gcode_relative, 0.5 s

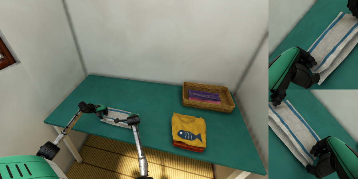R 708 -121 842, 5 1 -100, 95 32 5, 31, tips 15 24 124, 21 70 125, 4 70 125, -13 70 122, -28 72 109. L 720 116 844, 5 -1 -100, -95 31 -5, 26, tips 15 -27 124, 21 -67 126, 4 -68 125, -13 -68 122, -28 -70 109. Base. Camera 146 -350 1651, 74 26 -62, 31 -95 -4

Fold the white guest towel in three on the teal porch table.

T1 G91 G1 X-6.9 Y-2.7 Z3.2 A-1.7 B5.1 C-0.1 S44.9
T1 M100 (thumb) -0.1 -2.8 -0.1
T1 M100 (index) 0.1 2.6 0.0
T1 M100 (middle) -0.1 2.6 0.0
T1 M100 (ring) 0.0 3.3 0.1
T1 M100 (little) -0.1 3.2 0.1
T2 G91 G1 X-7.1 Y1.7 Z2.4 A1.4 B5.0 C0.1 S42.3
T2 M100 (thumb) -0.2 3.0 0.0
T2 M100 (index) 0.0 -2.9 0.1
T2 M100 (middle) 0.0 -2.8 0.1
T2 M100 (ring) 0.0 -2.8 0.1
T2 M100 (little) -0.1 -4.1 0.1
